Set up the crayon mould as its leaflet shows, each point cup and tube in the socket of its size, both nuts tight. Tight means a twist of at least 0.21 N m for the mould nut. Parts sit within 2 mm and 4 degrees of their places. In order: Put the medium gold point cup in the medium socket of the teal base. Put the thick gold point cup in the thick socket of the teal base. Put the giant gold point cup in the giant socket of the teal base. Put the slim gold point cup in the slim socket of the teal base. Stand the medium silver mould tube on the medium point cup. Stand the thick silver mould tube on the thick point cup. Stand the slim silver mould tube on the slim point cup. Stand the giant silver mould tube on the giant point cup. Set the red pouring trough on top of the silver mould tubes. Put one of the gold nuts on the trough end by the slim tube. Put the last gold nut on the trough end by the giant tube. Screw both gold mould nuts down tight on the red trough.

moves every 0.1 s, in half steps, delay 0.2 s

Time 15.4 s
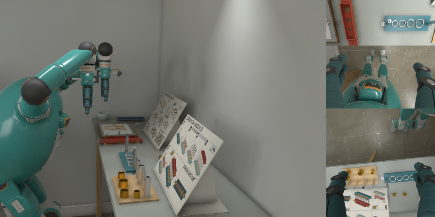C511 R425565584499600500479500598126t500425646i512574647m488574647e394541526 L430566659501600501520501402126t500575645i512426647m488426647e410521730

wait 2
R503502501500498500500
R505504502502494499500
R505504502503492501500
R508506502503488501500
R512508505503486501500e506506499
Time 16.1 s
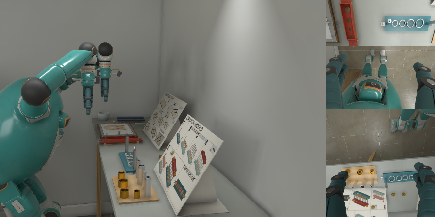C511 R425566585500600501476499597126t500425646i512574647m488574647e394541526 L430566659501600501520501402126t500575645i512426647m488426647e410521730

R515510506503482501500e511510499
R516512507504478500500e512510500
R518514508504476500500e512510500
R522516511504472500500e514510501
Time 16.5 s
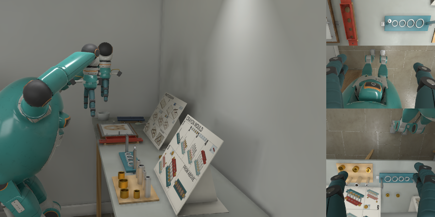C511 R428568586499600503464496593126t500425646i512574647m488574647e396543526 L430566659501600501520501402126t500575645i512426647m488426647e410521730

R521516513506470499500e515510503
R522516515506468499500e516508505
R523518517504464500500e520506507
R524518519504462500500e520504507
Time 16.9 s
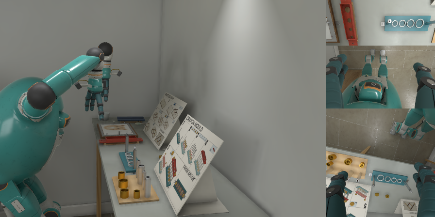C511 R432571588498600507445493583126t500425646i512574647m488574647e399545526 L430566659501600501520501402126t500575645i512426647m488426647e410521730

R525518520505462497500e518502508
R525518520503462496500e519498510
R523518521503460496500e520498512
R521518521503458496500e517496511
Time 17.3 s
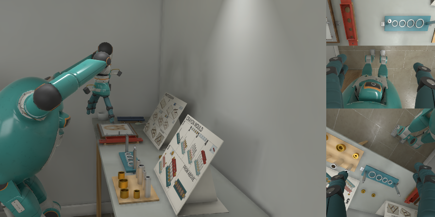C511 R438575593496599510423491564126t500425646i512574647m488574647e403546528 L430566659501600501520501402126t500575645i512426647m488426647e410521730

R521518521500460496500e517494511
R521516521500460496500e519490514
R518516520498462497500e518488515
R517514518497462495500e515486515
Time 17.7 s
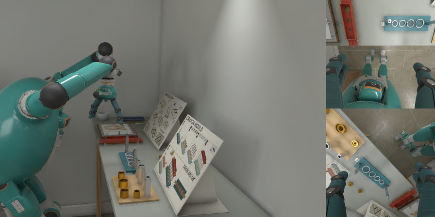C511 R443579597496600509407493537126t500425646i512574647m488574647e408545531 L430566659501600501520501402126t500575645i512426647m488426647e410521730

R516512516497464495500e514488513
R514510513497468495500e511486512
R513512511495470496500e509484511
R512510509495472496500e510486513
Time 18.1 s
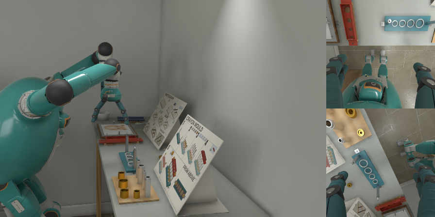C511 R446582601497600506401497510126t500425646i512574647m488574647e412542534 L430566659501600501520501402126t500575645i512426647m488426647e410521730

R510506506496476497500e506486510
R507504505496480497500e504488507
R506504503496484497500e504490507
R506504503497486499500
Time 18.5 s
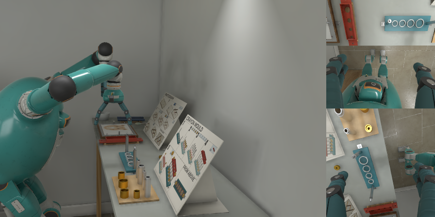C511 R449584603499600502401499489126t500425646i512574647m488574647e414539536 L430566659501600501520501402126t500575645i512426647m488426647e410521730

R505502502499490498500
R503502501e497496499
R500502500499498498500e497492502
hold
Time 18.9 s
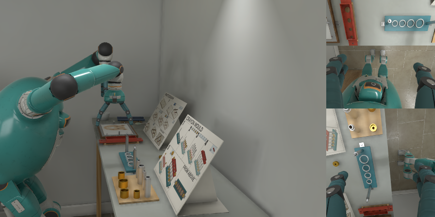C511 R450585603500600500402500480126t500425646i512574647m488574647e415538538 L430566659501600501520501402126t500575645i512426647m488426647e410521730

hold
hold
R501502497t500501500i500499500m500499500 L498502505t500498500i500502500m500502500
R502504495t500510500i500490500m500490500 L497506511t500490500i500510500m500510500
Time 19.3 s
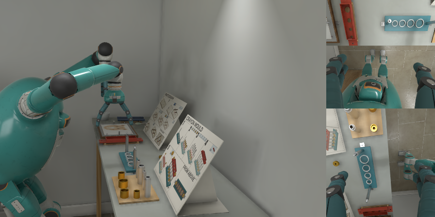C511 R450585603500600500402500480126t500425646i512574647m488574647e414537538 L430566659501600501520501402126t500575645i512426647m488426647e410521730

R502506495500498500500t500512500i500488500m500488500 L494508517t500488500i500512500m500512500
R503506494t500511499i500489499m500489499 L491510521t500489500i500511500m500511500
R504508491500496500500t500508499i500490499m500490499 L490512526t500492500i500511500m500511500
R505512488t500506500i500489500m500489500 L489514534t500494500i500511500m500511500
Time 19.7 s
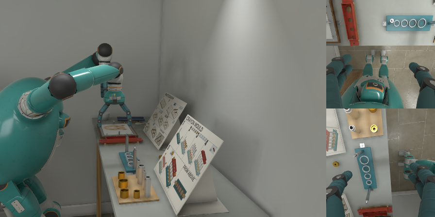C511 R450586602500600500402500479110t500436646i512563647m488563647e414537537 L429567662501600501520501402110t500564646i512437647m488437647e410522733

R507514487500496500500t500506500i500488500m500488500 L486516540t500495500i500511500m500511500
R506514485500496500500t500506500i500488500m500488500 L484520545t500494500i500511500m500511500
R507514484500496500500t500507500i500488500m500488500 L483522548t500493500i500504500m500504500
R506518483500494500500t500508500i500488500m500488500 L483524551t500492500i500504500m500504500
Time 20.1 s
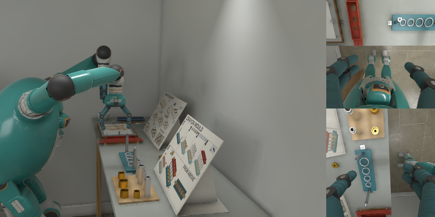C511 R452588600500600500403500476088t500444646i512549647m488549647e413538536 L426571670501600501520500402089t500556646i512450647m488450647e408523740

R508520482500494500500t500509500i500488500m500488500 L483522551t500491500i500504500m500504500e475510553
R509520479500494500500t500509500i500488500m500488500 L481522552t500499500e472510552
R510522476500494500500t500509500i500489500m500489500 L482524554t500489499i500512499m500512499e471512551
R510524476500492500500t500509500i500495500m500495500 L482524554t500498500i500501500m500501500
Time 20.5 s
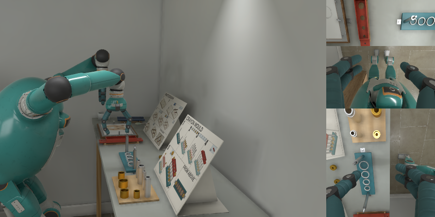C511 R453592596500600500404500472064t500454646i512535647m488535647e411540534 L422576681501600500520500402074t500547646i512456647m488456647e404526752

R511526475498492501500t500512500i500496500m500496500 L481524552t500498500i500498500m500498500
R511526475498492501500t500512500 L483522551t500502500
R510526476500492500500t500503499i500495499m500495499 L483522548
R510526476500494500500t500512496i500489497m500489497 L482520546
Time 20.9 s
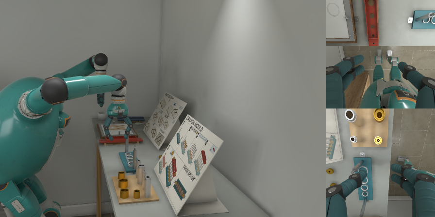C511 R455598590499600500406499467044t500466646i512527647m488527647e408541532 L418581693500600500520500402068t500544646i512459647m488459647e397530763

R509526479500494500500t500504499i500498499m500498499 L485518543
R509528479500492500500t500512498i500494499m500494499 L488516536
R511530478499492498500t500498502i500506502m500506502 L490512528
R509530479499492498500t500496502 L492510523
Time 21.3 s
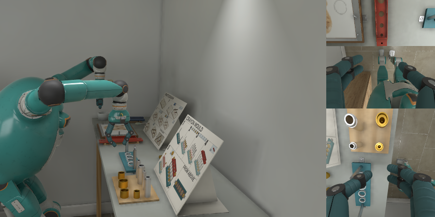C511 R457604585499600500408499462029t500475644i512521645m488521645e407543531 L415585703500600500520500402070t500544646i512457647m488457647e390534772

R507528480500492500500 L494508517
R508530482500492500500 L496506514
R507530484500494500500
R506528485500494500500 L499500503
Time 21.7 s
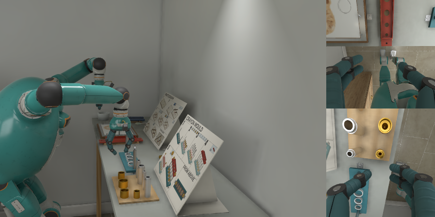C511 R459610581500600500410500456035t500473645i512526647m488526647e405544530 L413587707500600500520500402070t500544646i512457647m488457647e385535776

R505526488500494500500
R504524491500494500500
R503522494
R502520495500496500500
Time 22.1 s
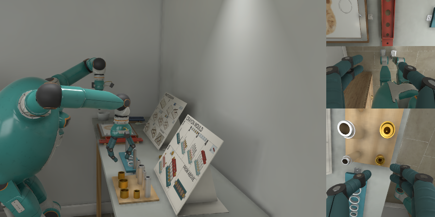C511 R461616578499600500412499452036t500473646i512526647m488526647e405545529 L413587708500600501520500402070t500544646i512457647m488457647e384536777

R503518496500496500500
R503516496500496500500
R501514497
R500512500500498500500
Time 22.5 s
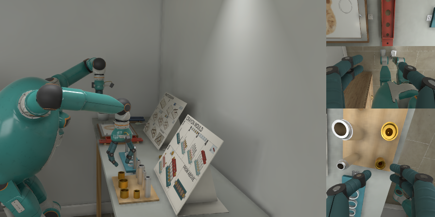C511 R461621577499600500414499449036t500473646i512526647m488526647e406546529 L413587708500600501520501402070t500544646i512457647m488457647e384536777

R500510500
R500508500500498500500 L500500500498500501500
hold
hold
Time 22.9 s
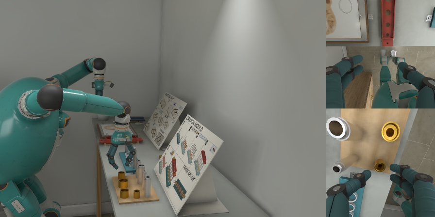C511 R461623577499600500415499448036t500473646i512526647m488526647e406546529 L413587708500600500520500402070t500544646i512457647m488457647e384536777

hold
R503518501
R504536503
R504544503
R503540501
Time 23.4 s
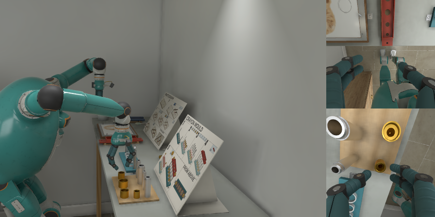C511 R461625577499600500415499447036t500473646i512526647m488526647e407547529 L413587708500600500520500402070t500544646i512457647m488457647e384536777

R500524500
hold
hold
Rt500504500i500495500m500495500
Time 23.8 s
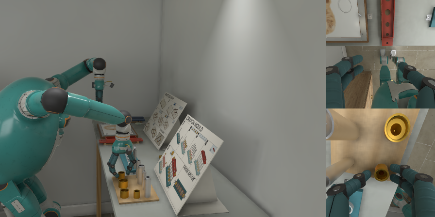C511 R462633577499600500415499447036t500473646i512526647m488526647e409549530 L413587708500600500520500402070t500544646i512457647m488457647e384536777

Rt500512500i500489500m500489500
Rt500508498i500494499m500494499
Rt500502500i500497500m500497500
R500500500t500506498i500495498m500495498
